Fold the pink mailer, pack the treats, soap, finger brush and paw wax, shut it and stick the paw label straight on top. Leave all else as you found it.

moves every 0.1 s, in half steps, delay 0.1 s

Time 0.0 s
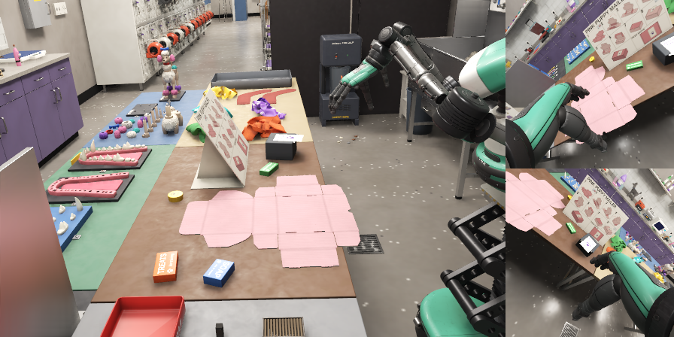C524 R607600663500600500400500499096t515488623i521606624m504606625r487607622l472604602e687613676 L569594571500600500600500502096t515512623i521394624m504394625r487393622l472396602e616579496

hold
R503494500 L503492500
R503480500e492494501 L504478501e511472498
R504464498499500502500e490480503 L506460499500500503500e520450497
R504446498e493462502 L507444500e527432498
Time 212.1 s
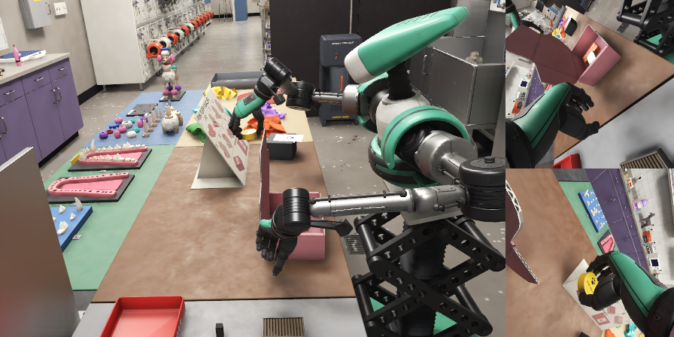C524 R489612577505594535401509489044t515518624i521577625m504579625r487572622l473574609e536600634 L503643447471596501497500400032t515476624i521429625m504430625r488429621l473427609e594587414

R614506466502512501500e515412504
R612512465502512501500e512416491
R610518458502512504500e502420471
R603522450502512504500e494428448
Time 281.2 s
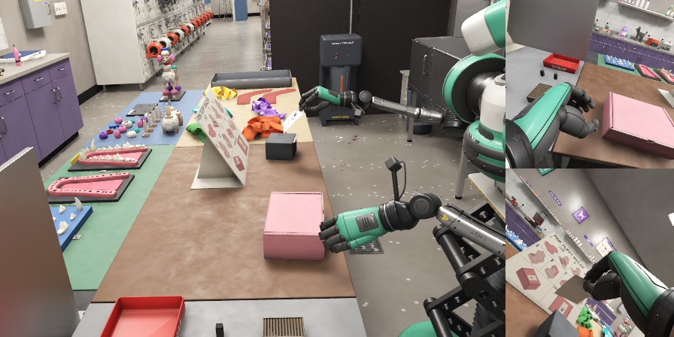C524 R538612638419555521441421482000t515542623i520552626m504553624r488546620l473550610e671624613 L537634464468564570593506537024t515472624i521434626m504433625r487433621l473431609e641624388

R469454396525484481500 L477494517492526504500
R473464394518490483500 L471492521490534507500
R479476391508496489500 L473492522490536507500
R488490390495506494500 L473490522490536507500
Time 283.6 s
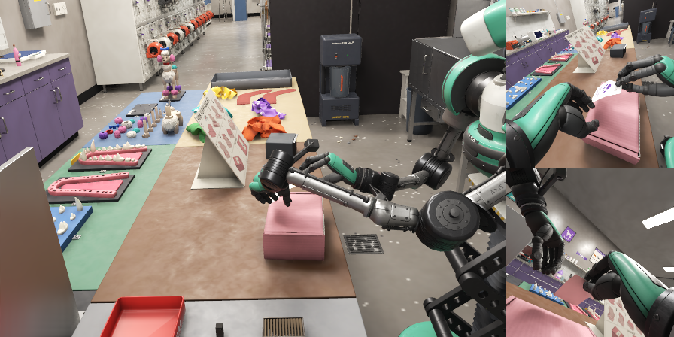C524 R525625513407534513466406505000t515542624i520552626m504553625r488546620l473549610e634649568 L509626490529589535552516416024t515472624i521434626m504433625r487433621l473431609e581607423

R502496501m501495497
hold
hold
hold
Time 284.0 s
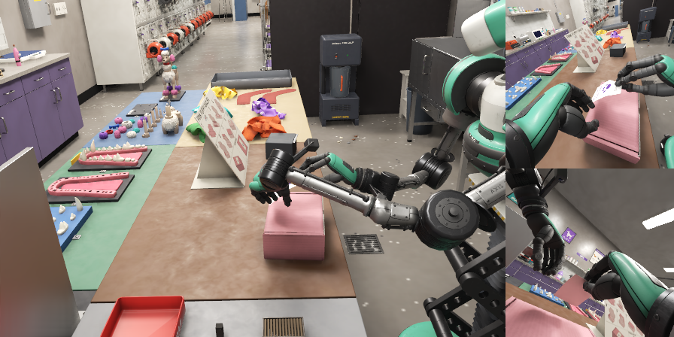C524 R525625513407534513466406505000t515541624i520552626m504552624r488546620l473549610e634649568 L509626490529589534552516416024t515472624i521434626m504433625r487433621l473431609e581607423

R499498502
hold
hold
hold
R500516500503500500500
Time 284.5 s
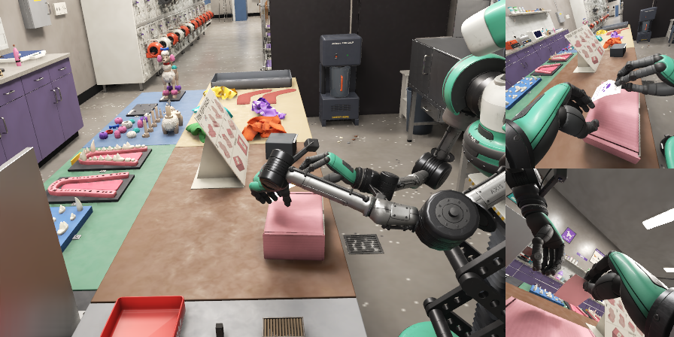C524 R525625513407534513466406505000t515541624i520552626m504552624r488546620l473549610e634649568 L509626490529589535552516416024t515472624i521434626m504433625r487433621l473431609e581607423

R500532500504498498500
R500542500504498498500
R500540500503498500500 L502500504499502502500
R503538500 L504508518492504507500
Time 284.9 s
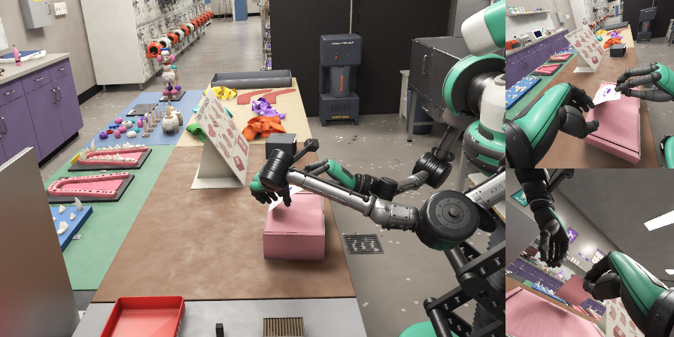C524 R525631514407535513465406502000t515541624i520552626m504552624r488546620l473549610e635649569 L509626490529589534552516416024t515472624i521434626m504433625r487433621l473431609e581607423

R503536500503500500500 L505516536488508513500
R507532500 L507522548482510517500
R511530498500500500500 L507522548481512518500
R514530498 L507522548481512518500
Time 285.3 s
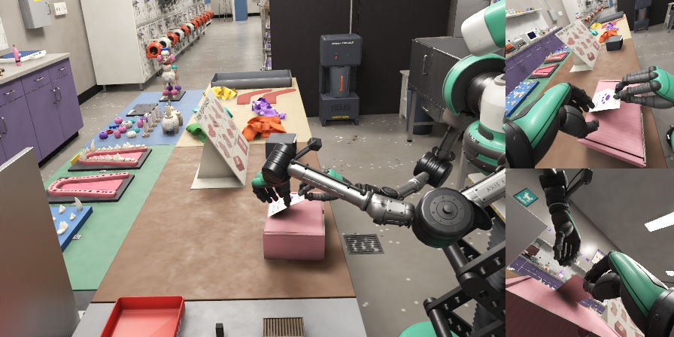C524 R525637514407534513466406501000t515541624i520552626m504552624r488546620l473549610e636649570 L510629495524593526547513413024t515472624i521434626m504433625r487433621l473431609e580607426

R514530498 L505522546481510518500
R513530500 L507522548481510518500
R511528498 L506522545484510518500
R507520498 L505514529489506512500
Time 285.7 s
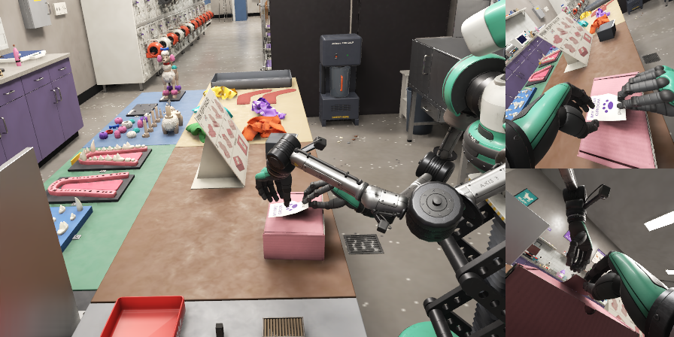C524 R528644513407534513466406501000t515541624i520552626m504552624r488546620l473549610e638650570 L510635505512599510538505408024t515472624i521434626m504433625r487433621l473431609e578607431

L500504510496502505500
L500498500
hold
hold
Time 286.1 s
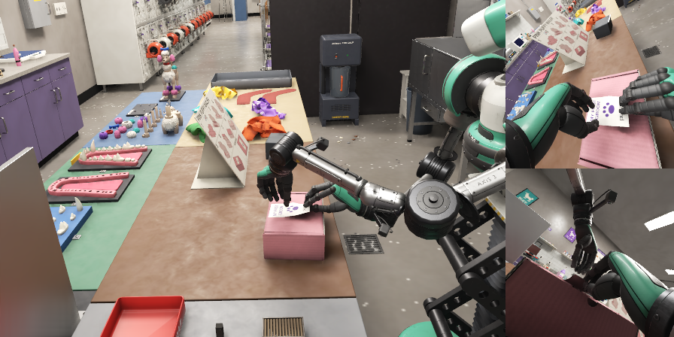C524 R529646513407534513466406501000t515541624i520552626m504552624r488547621l473549610e639650570 L511636508509599507536504407024t515472624i521434626m504433625r487433621l473431609e578607433

hold
R494478501 L499486494
R489456502 L498474489
R489442502 L498464483
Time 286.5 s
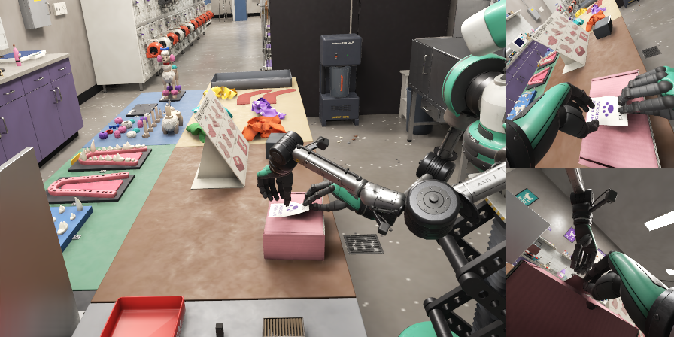C524 R528645513407534513466406501000t515541624i520552626m504552624r488547621l473549610e638650570 L511635508509599507536504407024t515472624i521434626m504433625r487433621l473431609e578607433

R492448501 L499468484
R499470502 L500478490
R504494501 L501494498
R513516500 L502508504
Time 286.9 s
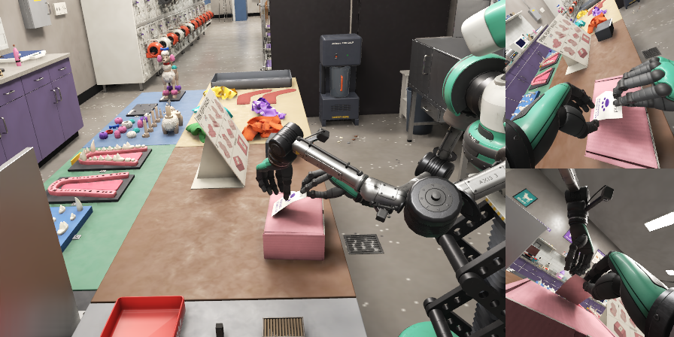C524 R527635513407534513466406501000t515541624i520552626m504552624r488546620l473549610e637650570 L510629505509599507536504407024t515472624i521434626m504433625r487433621l473431609e577604431

R516526499 L503518510e501502498
R517534498 L504524511
R517534498 L504524511
R518534496t501511496m500495497 L506524512
